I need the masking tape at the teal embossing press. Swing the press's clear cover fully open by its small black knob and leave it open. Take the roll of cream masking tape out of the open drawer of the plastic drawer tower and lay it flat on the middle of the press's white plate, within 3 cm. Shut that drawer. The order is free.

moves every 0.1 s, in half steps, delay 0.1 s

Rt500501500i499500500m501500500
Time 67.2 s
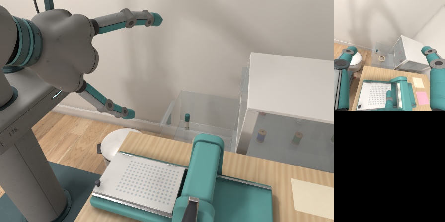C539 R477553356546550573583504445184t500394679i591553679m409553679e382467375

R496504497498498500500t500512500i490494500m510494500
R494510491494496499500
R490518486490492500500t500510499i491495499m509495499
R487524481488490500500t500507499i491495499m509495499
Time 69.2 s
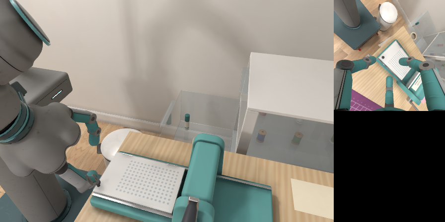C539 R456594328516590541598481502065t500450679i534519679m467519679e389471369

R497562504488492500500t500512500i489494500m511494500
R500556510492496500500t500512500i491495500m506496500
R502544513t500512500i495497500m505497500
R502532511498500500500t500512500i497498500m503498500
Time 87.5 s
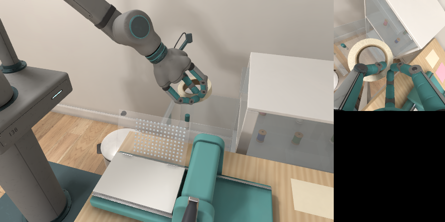C539 R522604401564577507516496401009t500481679i510508675m491508675e389489392

R460434423501514496500
R460438423500516498500
R459444419500516500500
R457450414500516500500t501528482i493481490m500482495e456466496
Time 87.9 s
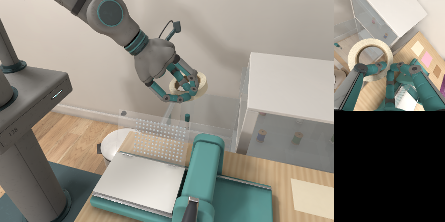C539 R513590384567574501505496400009t500481679i510508675m491508675e374483389

R454460410499516504500
R453468407501516506500
R453476405500516508500
R453484405500516512500
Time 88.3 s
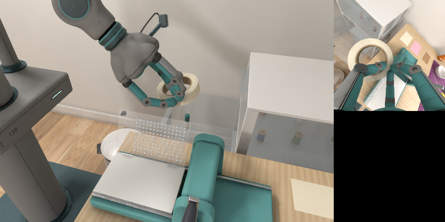C539 R505582367566575494495497400010t500481679i510508675m491508675e365476388

R453492403501516515500
R453496403502516513500
R453504403501516515500
R455512406501514515500
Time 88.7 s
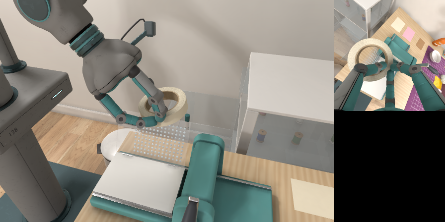C539 R493579344559580488483497402010t500481678i510508675m491508675e363474389

R461530419501514515500
R467556437501516515500
R479576459500514512500
R489588484500510510500
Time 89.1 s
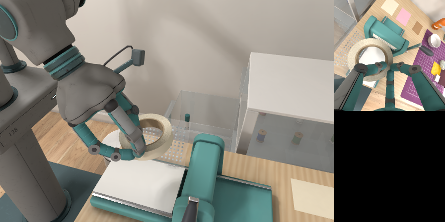C539 R483586326549586483473497404010t500481678i510508675m491508675e370474387

R496590499500508508500
R501586504499508506500
R503578507499506504500
R502568509t501528482m501482494
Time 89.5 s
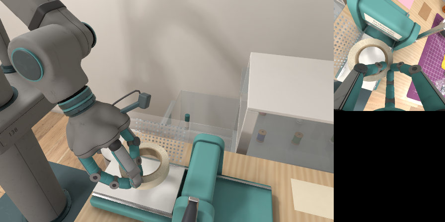C539 R482606324541589480466495406010t500481678i510508675m491508675e381477383

R503552507500502500500
R501538504
R501522504
R500512502
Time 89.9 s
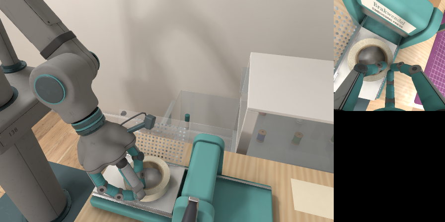C539 R482618325540589480465494407010t500481678i510508675m491508675e387481381

hold
hold
Rt501527483i492484491m502484494
Rt500514493i496493496m502494498
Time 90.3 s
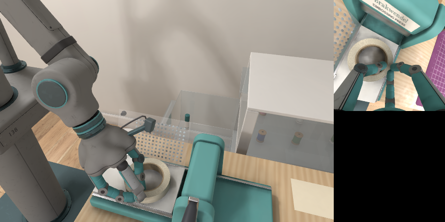C539 R482619325540589480465494407010t500481678i510508676m491508675e388481381

Rt500499500i501500500m499500500
Rt500497500i502501500m498501500
Rt500496500i504502500m495501500
R500502500t500490499i512506501m487505501
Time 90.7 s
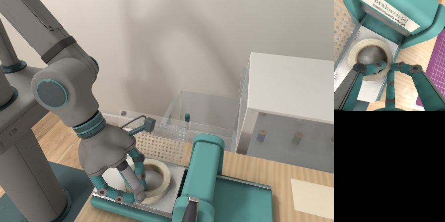C539 R482619325540589480465494407014t500478679i511509676m490510675e388481381

Rt500490500i515507503m484506503
Rt500494500i512505503m488505503
hold
R500488500498498500500m498500501
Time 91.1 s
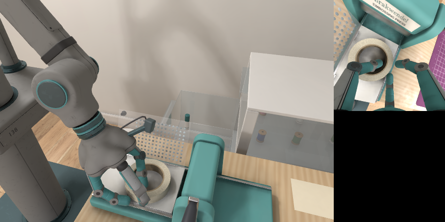C539 R482619325540589480465495407040t500468679i525515678m475515678e388482381

R500470502m499500501
R500448500498496500500
R500434500498494502500m499500500
R502418500496494501500
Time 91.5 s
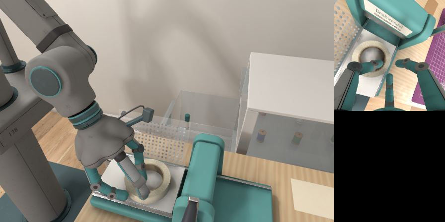C539 R482611325541589479467493406041t500469679i526515679m474516679e384479382

R501406504494492501500
R505404517491488502500
R510406534489484504500
R515426558487480504500
